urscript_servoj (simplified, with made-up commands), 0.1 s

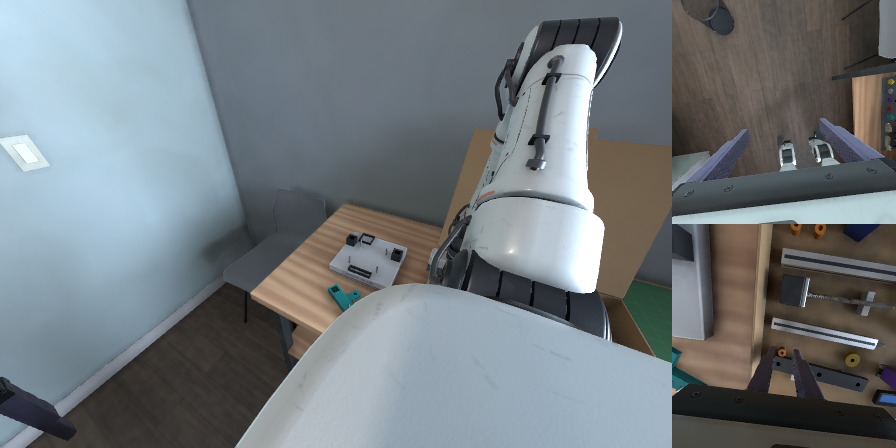R joints 1 126 -90 115 -3 16 2, 51 -559 46, 0 8 -100, -100 -2 0, 30. L joints 85 25 -79 92 -94 99 -115, 479 95 192, 0 0 -100, 0 -100 0, 128. Torso joints 403. Base. Head -60 34. Camera 114 -77 591, 41 -72 -57, -87 -50 0
right: servoj([0.0184, 2.2034, -1.5766, 2.0125, -0.0470, 0.2717, 0.0266])
right: rq_move(195)
left: servoj([1.4830, 0.4436, -1.3810, 1.5992, -1.6464, 1.7242, -1.9988])
left: rq_move(0)
set_torso([0.403])
set_base([0.000, 0.000, 0.0000])
set_head([-1.0513, 0.6012])

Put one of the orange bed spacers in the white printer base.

right: servoj([0.0105, 2.1892, -1.5665, 2.0037, -0.0466, 0.2666, 0.0326])
left: servoj([1.4832, 0.4427, -1.3811, 1.5984, -1.6465, 1.7244, -1.9988])
set_head([-1.0492, 0.6012])
